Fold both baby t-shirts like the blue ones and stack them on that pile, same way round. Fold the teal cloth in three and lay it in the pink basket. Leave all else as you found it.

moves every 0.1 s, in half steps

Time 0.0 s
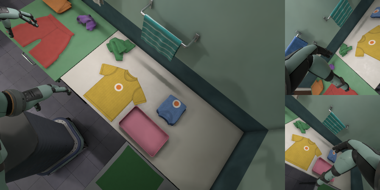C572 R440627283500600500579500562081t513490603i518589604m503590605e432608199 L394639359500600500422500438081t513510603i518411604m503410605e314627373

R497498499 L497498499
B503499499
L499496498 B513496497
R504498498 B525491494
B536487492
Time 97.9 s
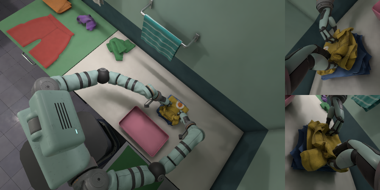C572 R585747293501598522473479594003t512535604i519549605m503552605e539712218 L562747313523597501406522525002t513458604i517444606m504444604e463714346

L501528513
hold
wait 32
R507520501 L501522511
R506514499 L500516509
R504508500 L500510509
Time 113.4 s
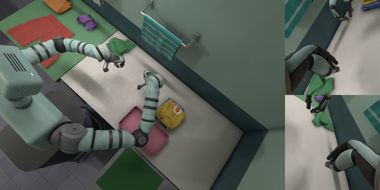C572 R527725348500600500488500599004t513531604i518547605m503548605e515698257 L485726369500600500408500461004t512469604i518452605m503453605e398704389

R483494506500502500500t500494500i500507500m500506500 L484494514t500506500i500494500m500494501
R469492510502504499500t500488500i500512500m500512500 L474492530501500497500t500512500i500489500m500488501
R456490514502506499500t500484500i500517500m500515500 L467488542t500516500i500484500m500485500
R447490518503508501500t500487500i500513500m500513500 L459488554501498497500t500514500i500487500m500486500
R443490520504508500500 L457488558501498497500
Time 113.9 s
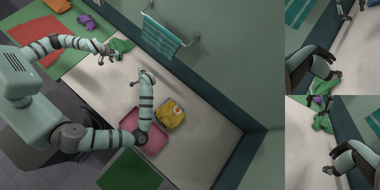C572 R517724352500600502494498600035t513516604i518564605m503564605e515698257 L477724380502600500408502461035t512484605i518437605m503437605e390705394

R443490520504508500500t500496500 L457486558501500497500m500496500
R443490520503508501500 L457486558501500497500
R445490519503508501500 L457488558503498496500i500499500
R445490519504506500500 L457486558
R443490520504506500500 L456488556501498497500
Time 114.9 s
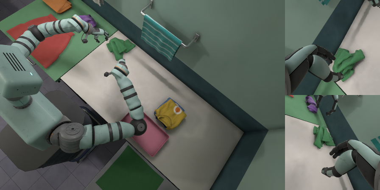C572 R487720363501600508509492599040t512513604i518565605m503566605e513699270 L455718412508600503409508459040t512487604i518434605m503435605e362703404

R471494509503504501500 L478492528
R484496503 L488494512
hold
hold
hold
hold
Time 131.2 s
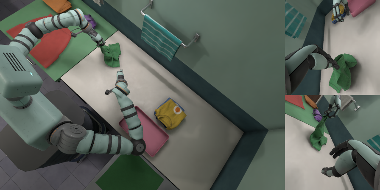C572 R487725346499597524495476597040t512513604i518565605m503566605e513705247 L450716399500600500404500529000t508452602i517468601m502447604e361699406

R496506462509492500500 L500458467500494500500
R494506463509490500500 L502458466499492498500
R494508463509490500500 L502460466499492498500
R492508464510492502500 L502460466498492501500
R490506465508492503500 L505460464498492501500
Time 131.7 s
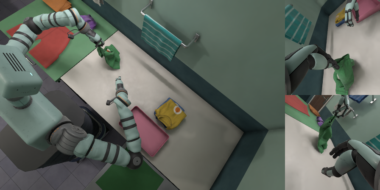C572 R485727336496595532487467594040t512513604i518565605m503566605e509705231 L452705390500600500402500521000t508452602i517468601m502447604e363692407

R491506467507490501500 L507462463500492500500
R489508468507492501500e483502459 L507464463500492500500
R487506468508492503500 L507464463500492500500
R487506468508492503500 L508464461500490500500
R486506471507492501500 L509466463499490498500
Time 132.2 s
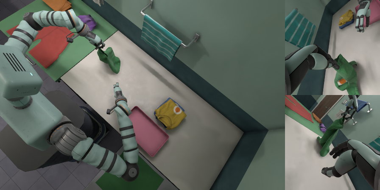C572 R483729328492592538481461590040t512513604i518565605m503566605e504703219 L454696381500600500401500514000t508452602i517468601m502447604e369683407

R487504477506494499500 L508474470499494498500
R491502485504496500500 L504482480500496500500
L500490491
L498494496
hold
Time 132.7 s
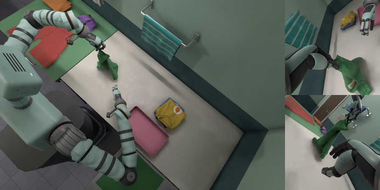C572 R481730325490591541478458588040t512513604i518565605m503566605e502702215 L456693376500600500401500510000t508452602i517468601m502447604e372679407

hold
hold
hold
R496498500
L496498502
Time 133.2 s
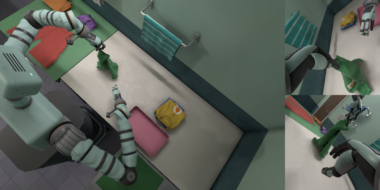C572 R481730325490591541478458588040t512513604i518565605m503566605e502702215 L456693376500600500401500510000t508452602i517468601m502447604e372679407

hold
R497496499
hold
hold
hold
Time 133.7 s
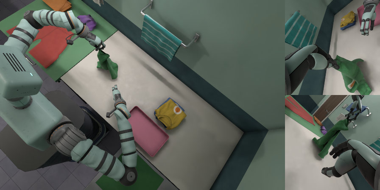C572 R481730325490591541478458588040t512513604i518565605m503566605e502702215 L456693376500600500401500510000t508452601i517468601m502447604e371679407

hold
hold
hold
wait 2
R497494499 L497498499
R497486499e508470503 L497500499e500506496
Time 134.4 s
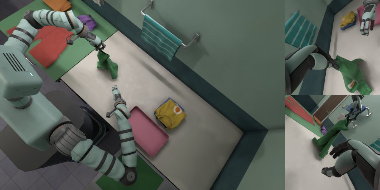C572 R481730325490591541478458588040t512513604i518565605m503566605e502702215 L456693376500600500401500510000t508452601i517468601m502447604e371679407

R497476499e510444502 Le498502492
R496468497e506440504 Le492496488
R495466498e504444503 Le491494486
R497464499e503446505 Le491492486
R497464499e502452504 L498500501e491490486
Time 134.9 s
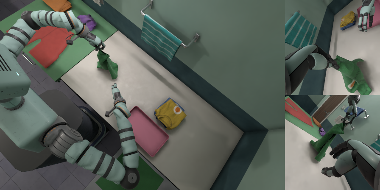C572 R481722325490591541478458588040t512513604i518565605m503566605e504686215 L456693376500600500401500510000t508452601i517468601m502447604e369677404

R498468501e502456504 L498498501e491490486
R498474501e503462505 Le493492490
R497482499e503470505 L497496499e497496493
Re503480505 Le498498496
L498496501
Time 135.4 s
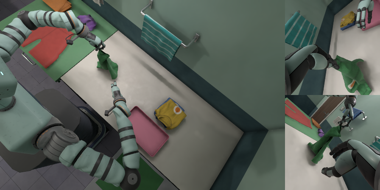C572 R481717325490591541478458588040t512513604i518565605m503566605e504676216 L456692376500600500401500510000t508452601i517468601m502447604e368675401

hold
L497496499
hold
R497496499
hold
L494496501 B500500499
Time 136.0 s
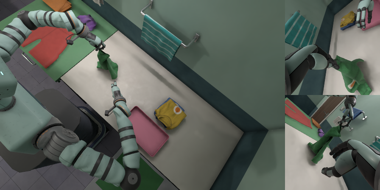C572 R481717325490591541478458588040t512513604i518565605m503566605e504675216 L456693376500600500401500510000t508452601i517468601m502447604e368675402

L491496504500498500500 B500499497
L487496510500496500500 B499499494
L484496512500496500500 B499499491
L480496514500496500500 B499498488
L475496518500494500500 B498497486
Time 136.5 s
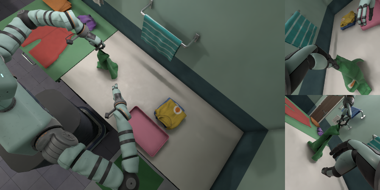C572 R483717321492591541481458589040t512513604i518565605m503566605e503675212 L455693377500600500400500510000t508452601i517468601m502447604e367675402

L473496522500494500500 B498497484
L470496525500494500500 B498496482
L466496527500492500500 B498496481
L464498528500492500500 B498496480
L463498530500492500500 B498496478
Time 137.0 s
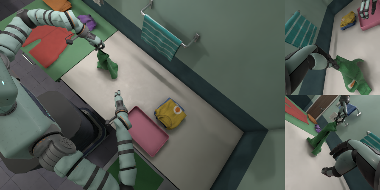C572 R486717311495591542487458590040t512513604i518565605m503566605e499675201 L455693377500600500401500510000t508452601i517468601m502447604e367674403

L464496532500490500500 B497496478
L463496530500490500500 B497496478
R497496499 L462496531500492500500e460502503 B497495478
L463496530501492502500 B498495478
L465498530501492502500 B498496478
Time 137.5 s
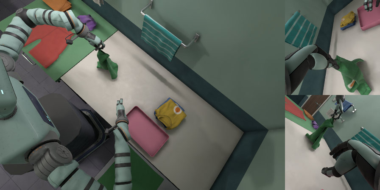C572 R489716300498591542494458591040t512513604i518565605m503566605e493675189 L455692377500600500401500510000t508452601i517468601m502447604e367673403

L467498529500492500500 B498496480
L468498526500492500500 B498496482
L471496523500494500500 B498497483
L476496520500494500500 B498497485
L478498519500494500500 B498498487
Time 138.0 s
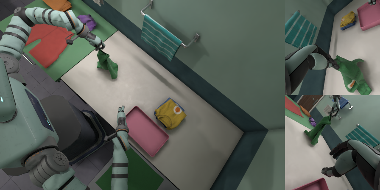C572 R492717290501591542501458591040t512513604i518565605m503566605e487675179 L455693377500600500400500510000t508452601i517468601m502447604e366671403

L483496515500496500500 B499498490
L486498509 B499498492
L492498506500498500500 B500499495
L495496503
hold
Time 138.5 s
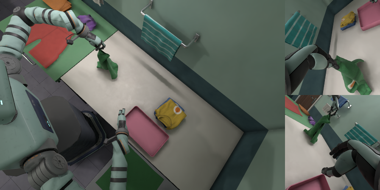C572 R492717287502591542503458591040t512513604i518565605m503566605e485676176 L456693377500600500401500510000t508452601i517468601m502447604e366670403

hold
hold
hold
hold
hold
R496498502
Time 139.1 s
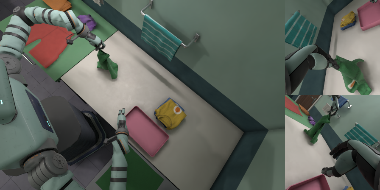C572 R492717287502591542503458591040t512513604i518565605m503566605e485675176 L456693377500600500401500510000t508452601i517468601m502447604e366670403

R491500513498500496500
R486504526497498493500
R481510540494498487500
R477512550492498484500
R475510556492498484500
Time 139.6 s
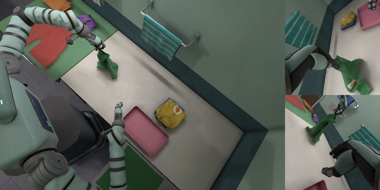C572 R488720297511592537498463593040t512513604i518565605m503566605e488689184 L456693377500600500401500510000t508452601i517468601m502447604e366670403

R474510557492496484500
R473512555492496484500
R473512555492496484500
R475512554494496483500
R475512554494496483500
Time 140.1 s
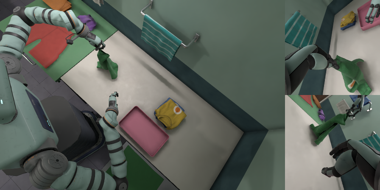C572 R482724313524592532489470595040t512513604i518565605m503566605e492702205 L455693377500600500401500510000t508452601i517468601m502447604e366670403

R475512554494496483500
R475512554494496483500
R475512554494494483500
R475512554496494482500
R474512552496494482500
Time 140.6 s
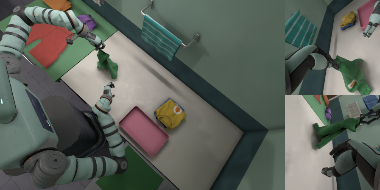C572 R476728329538588528480478595040t512513604i518565605m503566605e491710226 L455693377500600500401500510000t508452601i517468601m502447604e366670403

R474512552496494482500
R475514551498494481500
R476514553498494481500
R476512553498492481500
R475512551498492481500
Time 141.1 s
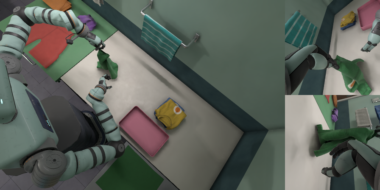C572 R470733344552581528470486594040t512513604i518565605m503566605e487712244 L455693377500600500401500510000t508452601i517468601m502447604e366670403

R475512551498494481500
R476512549499494483500
R480508538500494487500
R487504524500494491500
R494500510
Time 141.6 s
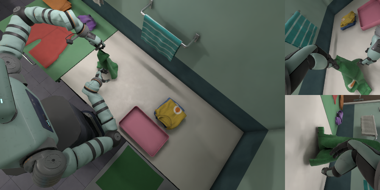C572 R465736355560574530464492593040t512513604i518565605m503566605e482712256 L455693377500600500401500510000t508452601i517468601m502447604e366670403

R498498501
hold
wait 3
R501496497
R503496496
hold
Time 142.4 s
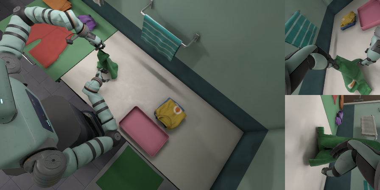C572 R465736355560574530464491593040t512513604i518565605m503566605e482712256 L455693377500600500401500510000t508452601i517468601m502447604e366670403

hold
hold
R502504499
R508512503
R512518507
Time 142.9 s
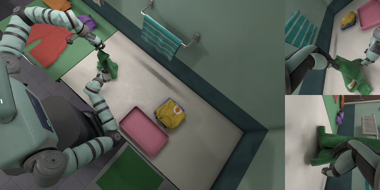C572 R466737356560574530464491593040t512513604i518565605m503566605e482712256 L455693377500600500401500510000t508452601i517468601m502447604e366670403

R515520508
R516522510
R516524510
R515524508
R515524508
